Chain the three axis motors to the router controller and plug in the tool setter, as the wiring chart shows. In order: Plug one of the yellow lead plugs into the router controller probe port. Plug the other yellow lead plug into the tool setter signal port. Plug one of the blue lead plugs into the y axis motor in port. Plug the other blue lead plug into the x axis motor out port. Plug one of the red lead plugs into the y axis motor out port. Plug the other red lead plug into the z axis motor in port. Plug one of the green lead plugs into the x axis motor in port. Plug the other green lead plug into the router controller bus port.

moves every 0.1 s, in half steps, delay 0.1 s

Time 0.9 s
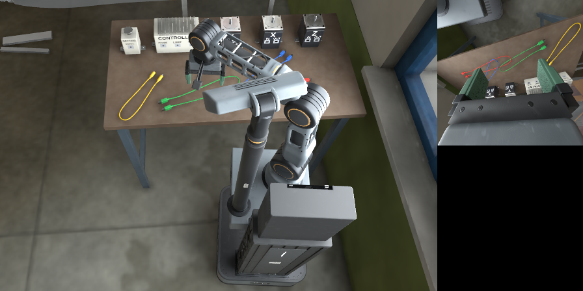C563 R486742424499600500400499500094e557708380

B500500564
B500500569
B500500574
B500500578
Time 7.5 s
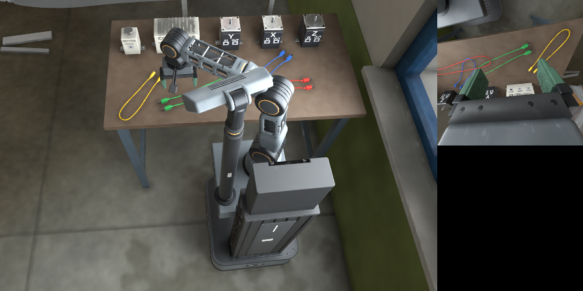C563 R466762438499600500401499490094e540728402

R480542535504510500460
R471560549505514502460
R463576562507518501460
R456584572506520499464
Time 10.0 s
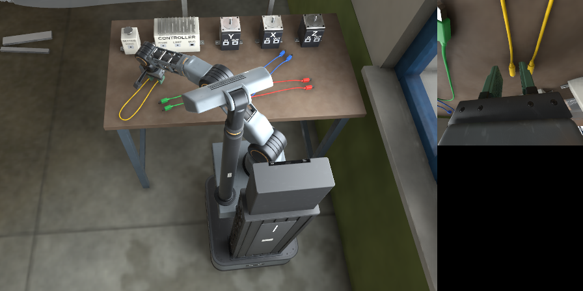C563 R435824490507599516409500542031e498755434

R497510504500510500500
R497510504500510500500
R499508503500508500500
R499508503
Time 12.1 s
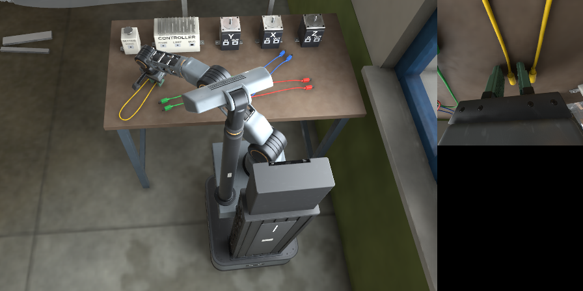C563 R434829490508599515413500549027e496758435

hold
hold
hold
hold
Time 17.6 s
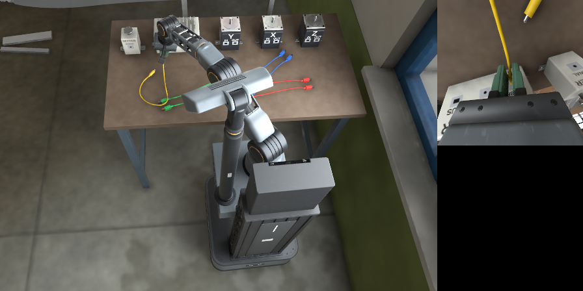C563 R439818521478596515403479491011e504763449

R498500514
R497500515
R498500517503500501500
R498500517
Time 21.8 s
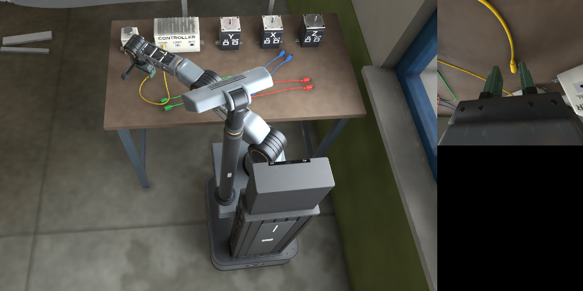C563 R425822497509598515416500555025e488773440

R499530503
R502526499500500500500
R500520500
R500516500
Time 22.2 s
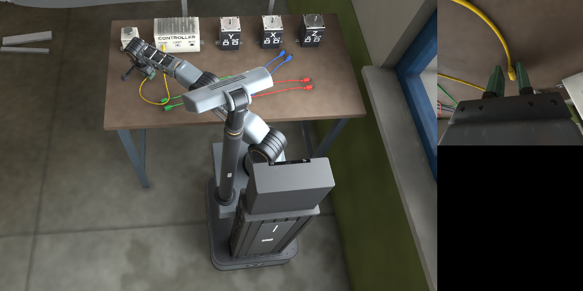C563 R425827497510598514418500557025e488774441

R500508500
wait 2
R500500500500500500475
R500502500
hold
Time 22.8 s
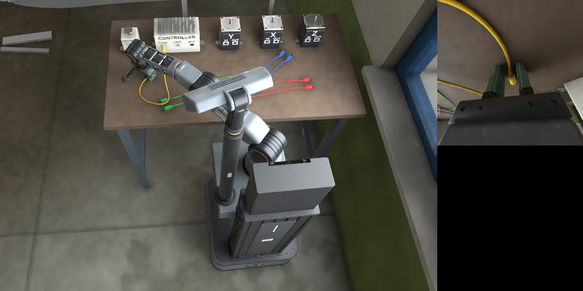C563 R425829497510598514418500557025e488774441

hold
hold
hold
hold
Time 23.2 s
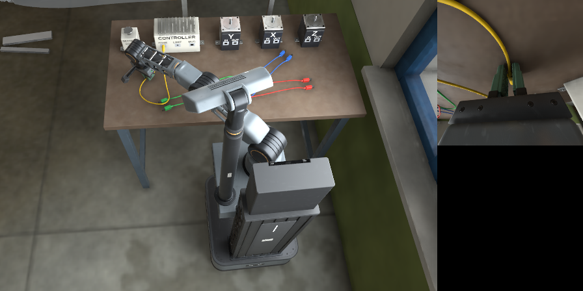C563 R424829497510598514418500557012e488774441

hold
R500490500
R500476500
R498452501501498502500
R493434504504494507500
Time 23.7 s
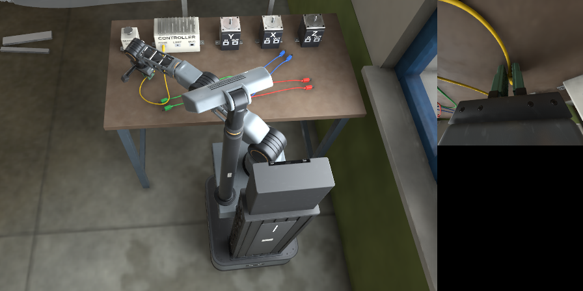C563 R424826497510598514418500557012e488774441

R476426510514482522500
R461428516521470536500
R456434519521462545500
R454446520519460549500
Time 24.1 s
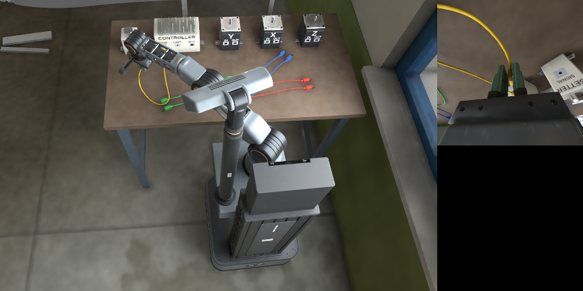C563 R418810500488596525412478542012e494762437

R452462520516462553500
R453476522513462554500
R454492524508462554500
R457508527505464554500
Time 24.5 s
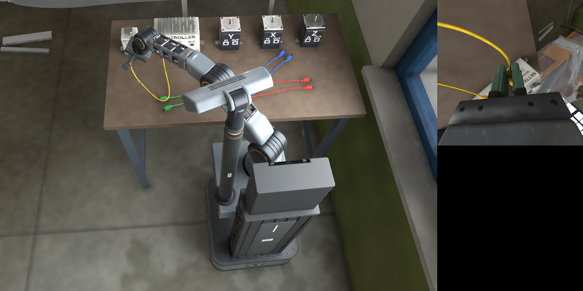C563 R408803504446581525419442513012e500756438

R466534534504470547500
R477554542501476540500
R488560538500484527500
R495550530500492513500
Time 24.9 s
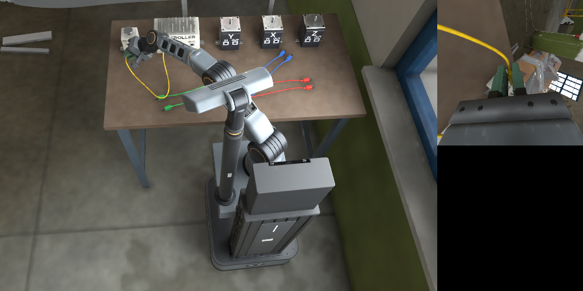C563 R402811511420559512440420497012e499765447

R499532516499496507500
R500516509
R501506502
hold
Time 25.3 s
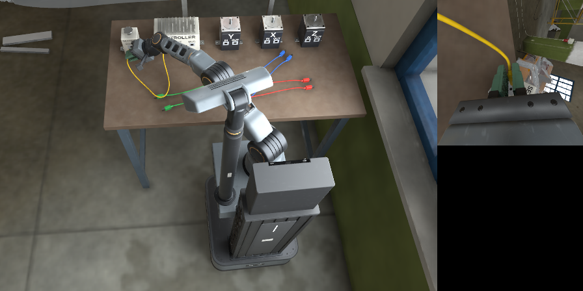C563 R401816514417555510445417495012e499769449

hold
R500500500
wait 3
R501500502
R504500503
R507502505
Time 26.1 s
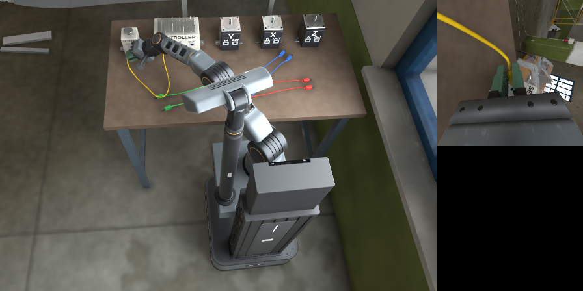C563 R401817514417555510444417495012e499769450

R507502505
R506502508
R506502508
R506500511
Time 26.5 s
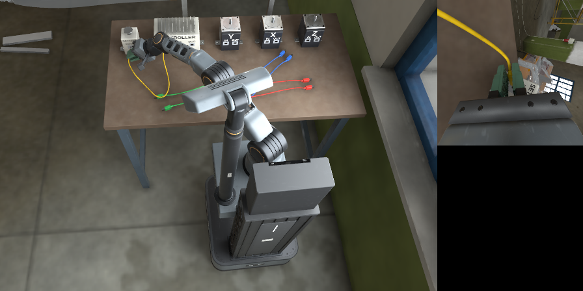C563 R403817516417555510444417495012e499769450

R501500511
R498500510
R498500510
R498500510
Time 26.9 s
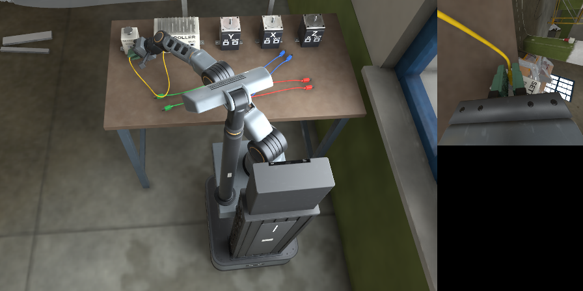C563 R403817518417555510444417495012e499771451

R500500509
R499498512
R499498516
R499500519
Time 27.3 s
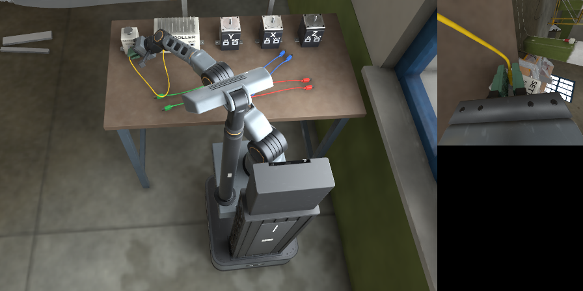C563 R403817519417555509444417495012e499774452

R498500522
R502496521
R505496518
R504496516
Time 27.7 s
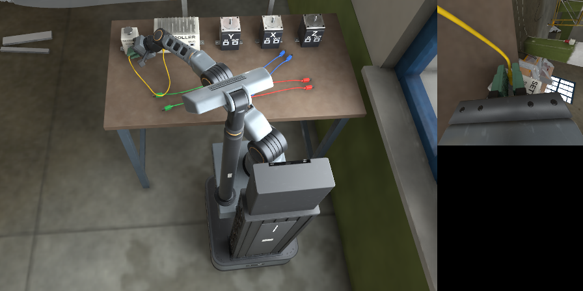C563 R402818520417556508444417495012e498776453

R506496511
R505496506
hold
hold
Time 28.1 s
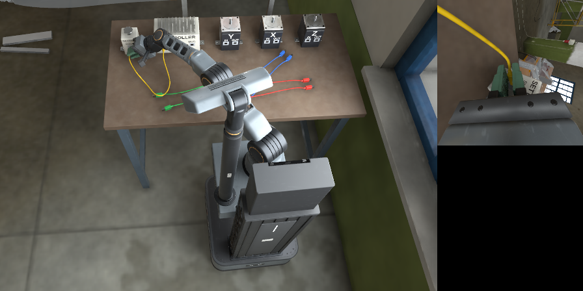C563 R402818520417555508444417495012e499775453

R504496507
hold
R504498507
R502500508
R501500511
R501500515
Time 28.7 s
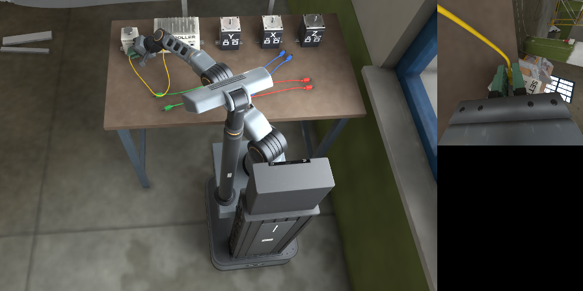C563 R402818520417555509444417495012e498775453

R500500518
R500500522
hold
R499500521
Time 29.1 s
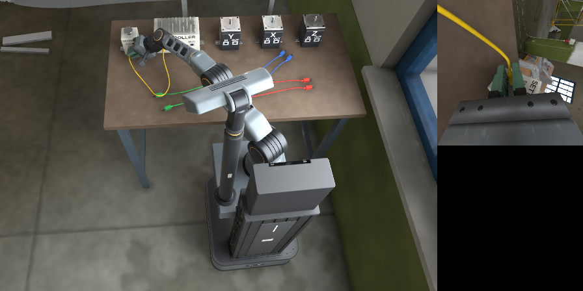C563 R402818520417556508444417495012e498777454

R499500516
R499500512
R501500506
R503500505
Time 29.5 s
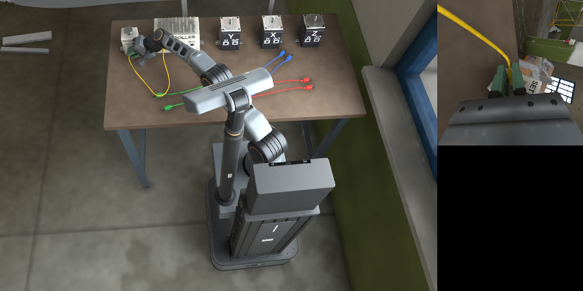C563 R402818520417555508444417495012e498776453

R503500505
R503498505
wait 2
R502500504
R502500499
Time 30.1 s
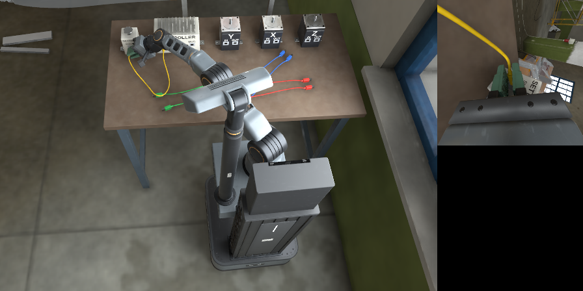C563 R402818520417555509444417495012e498775453

R502502495500504500500
R501502493500506500500
R500504491
R499504489
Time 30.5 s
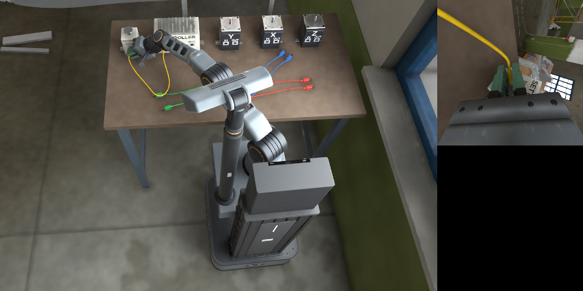C563 R402818520417554512445417496012e498773452

hold
R500502496
R498502501
R498504510
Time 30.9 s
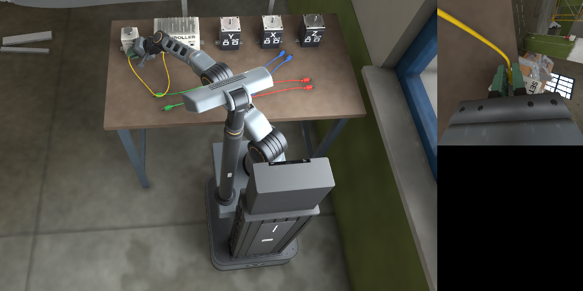C563 R402818519417555512444417496012e498773452

R498504513
R498504514
R498502517
R497502520
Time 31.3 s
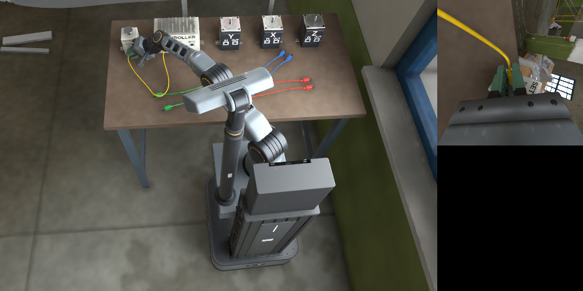C563 R402818519417555511444417496012e498775452

R500502525
R501500529503504501500
R502500530
R503498532
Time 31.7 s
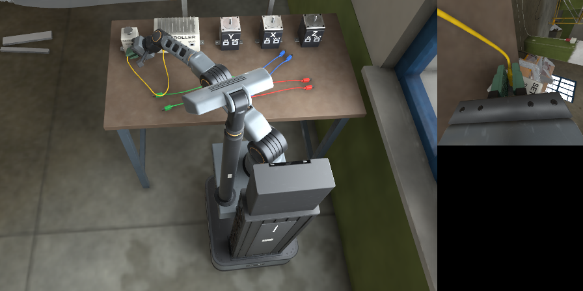C563 R401819520418556509444417496012e497779454

R506498529
R508496523
R509496518
R508496516
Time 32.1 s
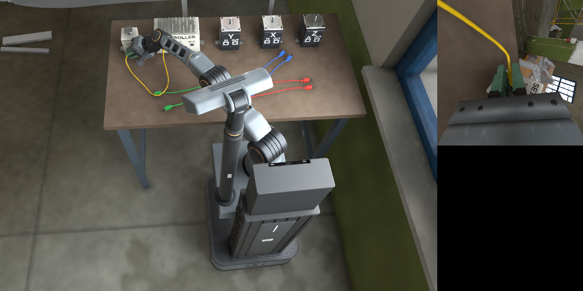C563 R400819521417556509444417496012e497779454

hold
hold
R510494515
hold
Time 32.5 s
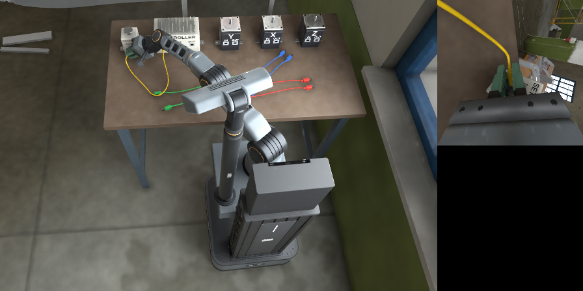C563 R400819521417555509444417496012e497778454

R514492513
R514492511
R514490509
R514490509
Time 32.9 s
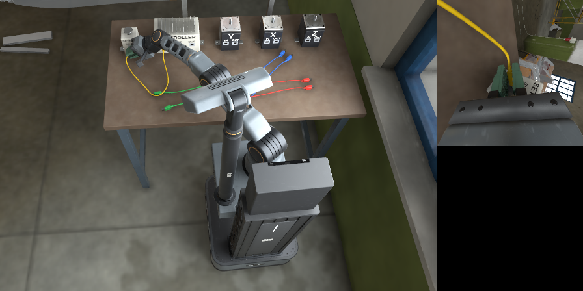C563 R401819521417555510444417496012e498777453

R515490508
R515490508
R514490509
hold
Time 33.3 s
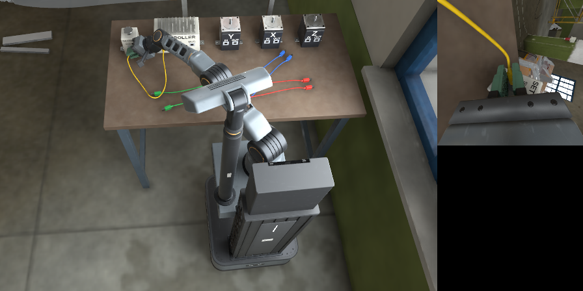C563 R402818520417555510444417496012e498775453

R511492508
hold
hold
R512492510502504499500
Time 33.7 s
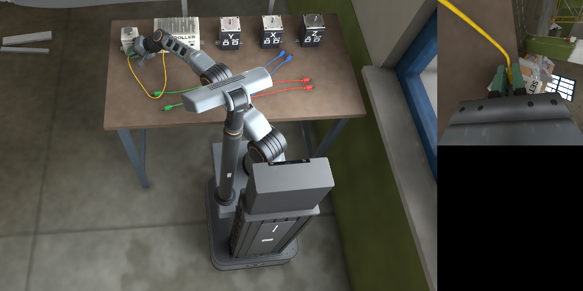C563 R402818520417555510444417496012e498775453

R512492510503504496500
R514490511502504495500
R514490511502504495500
R513490511504504495500
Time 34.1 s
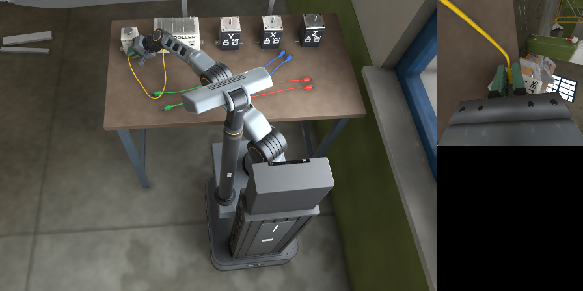C563 R402818520419558510442419496012e498775453

R510492511504504495500
R507494510
R505496509501502497500
hold
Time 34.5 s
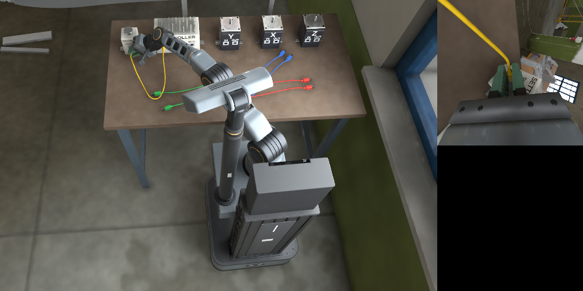C563 R404817521421560511439421496012e499774453

hold
hold
R501498506504506500500
R501500506504508500500
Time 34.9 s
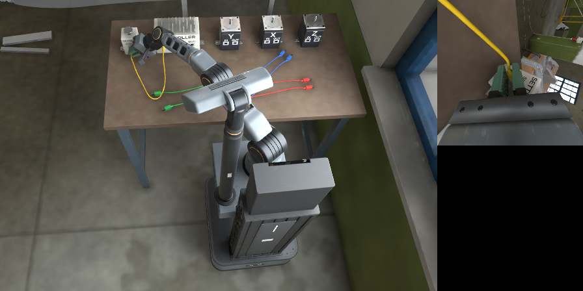C563 R404816521421561511439421496011e499774452

R501500506507508501500
R499500507507508501500
R499500507507508501500
R499500507505508502500
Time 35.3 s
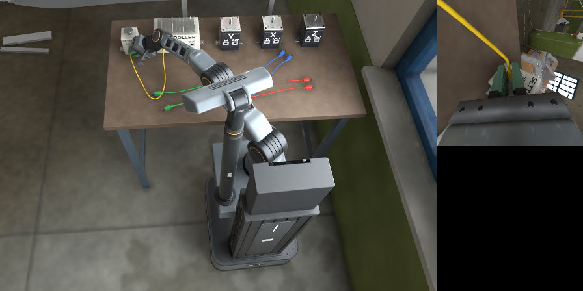C563 R403817521422560516438421496011e498772451

R499500507504506500500
R500500509504506500500
hold
R499500512503504501500
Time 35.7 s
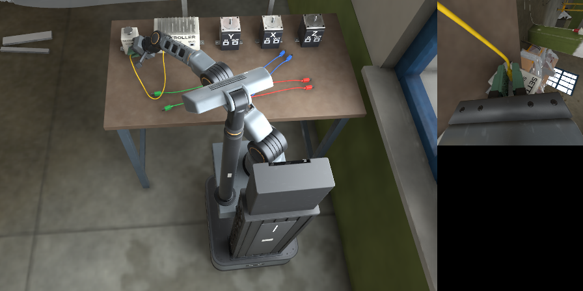C563 R403817521423560521438421496011e498771450

hold
R499500512
hold
hold
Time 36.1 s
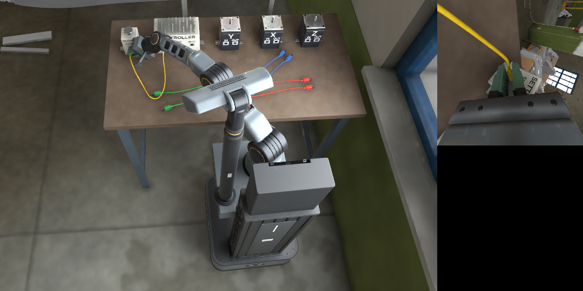C563 R403817521423560522438422496011e498771450

hold
R502498512
R503498514
R502498517
R503498519
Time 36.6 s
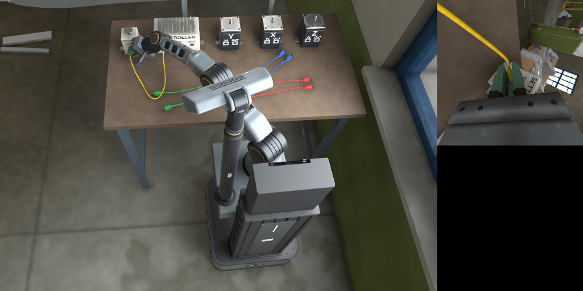C563 R403817521423560521438422496011e498771450

R504500521
R504500516
R505500518
hold
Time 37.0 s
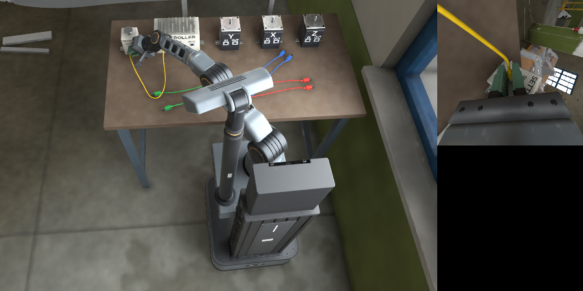C563 R403817522423560521438421496011e498772451

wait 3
R504500512
R502500508
R503498505
R502498504
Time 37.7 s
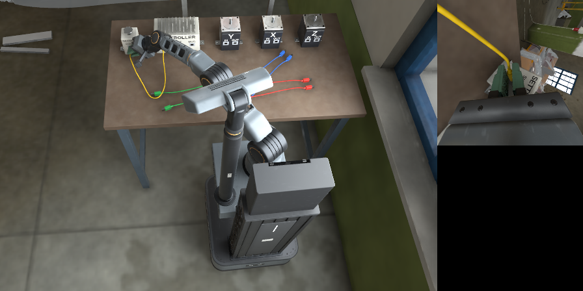C563 R403817522423559522438421496011e498772451

hold
hold
R502500504
R500500500502502499510
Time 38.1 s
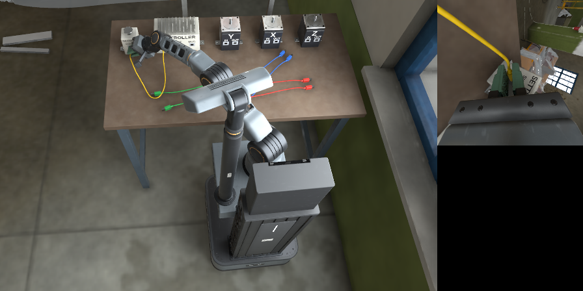C563 R403817522423559522438421496011e498771450

R502500499500502500509
R502500499500500500500
hold
R499498498
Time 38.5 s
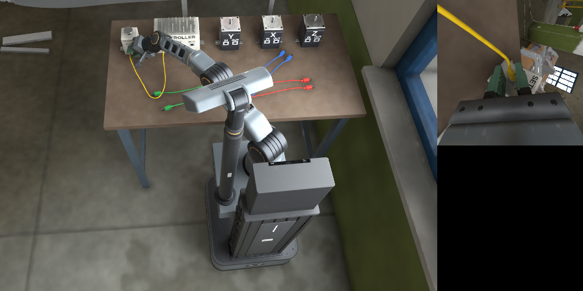C563 R403817522423559523438421496021e498771450

R509490495
R520478492
R530456480500506496500
R541440470502512490500
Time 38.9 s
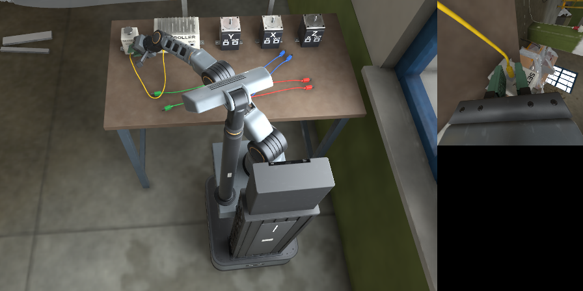C563 R407813520424560524437422497020e501764447

R570442466503516485500
R600458471502518478513
R620474478500520478500
R626488486501520479500
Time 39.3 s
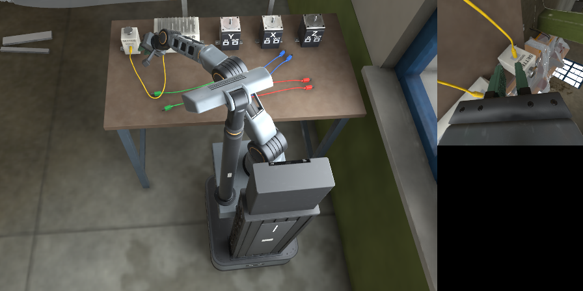C563 R426803513436569534428431504025e512746436

R629498492501518479500
R630500493499518480500
R629500496496518479500
R629502496496520479500
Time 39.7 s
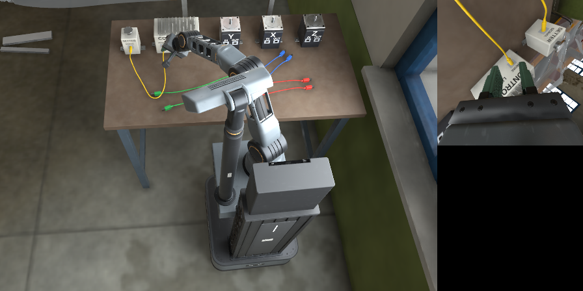C563 R453803512451577541420442515033e525736427

R630502498498520479500
R632502501498518479500
R632504506496518479500
R631506509494518480500
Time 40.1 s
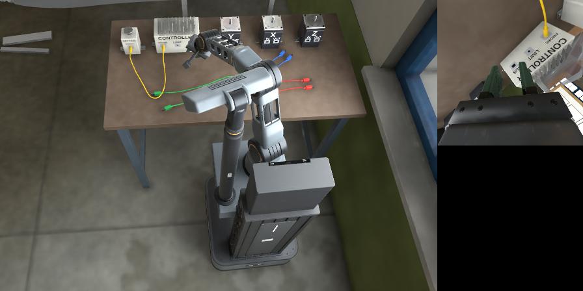C563 R480803512469583545416454527033e534731420

R630506511494520480500
R632506515493520479500
R629508518493518479500
R629510523494518480500
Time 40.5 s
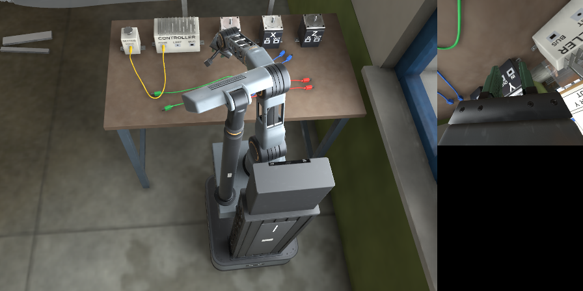C563 R508805514487589545415467540033e540730418

R628512526494518480500
R627512528493520481500
R625512532493518481500
R626514534493518481500
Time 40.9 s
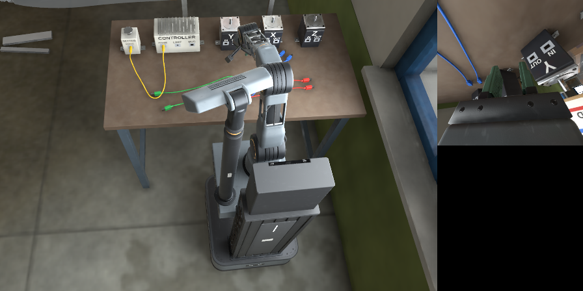C563 R535807520504591541417480552033e543731422

R626514534491518482500
R623514533491518482500
R618520531492516484500
R608528530493514486500
